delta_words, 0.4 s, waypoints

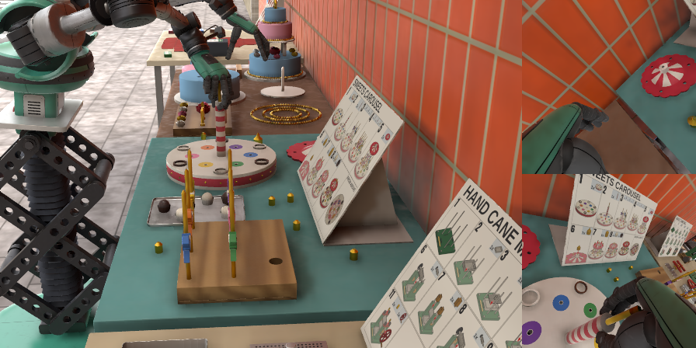R -114 421 1583, 0 100 0, 69 0 -72, 16, tips 15 32 124, 24 64 125, 6 61 125, -11 43 56, -22 42 51. L -47 364 1944, -1 100 1, -100 -1 9, 96, tips 15 12 123, 21 -106 124, 4 -106 125, -13 -107 122, -28 -104 102. Base. Camera 573, 0 37 93, 100 1 0

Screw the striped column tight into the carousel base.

R right 1 ccw 12 open 2t500499500i500501500m500502500r501499500l501499500 L right 0
